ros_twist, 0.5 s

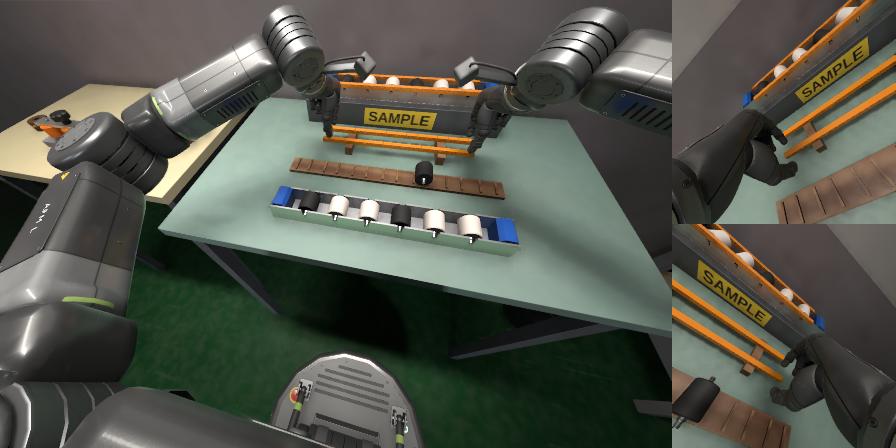R 646 -155 81, 7 0 -100, 100 0 7, 22, tips 15 21 125, 15 73 126, 6 43 74, -10 40 66, -21 39 60. L 645 158 82, 7 0 -100, -100 0 -7, 18, tips 15 -24 125, 15 -70 125, 6 -43 75, -10 -40 66, -22 -39 60. Base. Camera 164 19 387, 55 17 -82, 23 -97 -4

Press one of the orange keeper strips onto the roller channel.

right_twist: {linear: {x: 0.023, y: 0.025, z: -0.025}, angular: {x: 0.00, y: 0.00, z: 0.02}}
right_gripper: {position: 0.013}
right_thumb: {thumb_x: 0.001, thumb_y: 0.011, thumb_z: 0.000}
right_index: {index_x: 0.000, index_y: -0.013, index_z: 0.000}
right_middle: {middle_x: 0.000, middle_y: 0.000, middle_z: 0.000}
right_ring: {ring_x: 0.000, ring_y: 0.000, ring_z: 0.000}
right_little: {little_x: 0.000, little_y: 0.000, little_z: 0.000}
left_twist: {linear: {x: 0.022, y: -0.022, z: -0.025}, angular: {x: 0.00, y: 0.00, z: 0.00}}
left_gripper: {position: 0.009}
left_thumb: {thumb_x: 0.000, thumb_y: -0.014, thumb_z: -0.002}
left_index: {index_x: 0.000, index_y: 0.009, index_z: 0.000}
left_middle: {middle_x: 0.000, middle_y: 0.000, middle_z: 0.000}
left_ring: {ring_x: 0.000, ring_y: 0.000, ring_z: 0.000}
left_little: {little_x: 0.000, little_y: 0.000, little_z: 0.000}
cmd_vel: {linear: {x: 0.000, y: 0.000}, angular: {z: 0.000}}
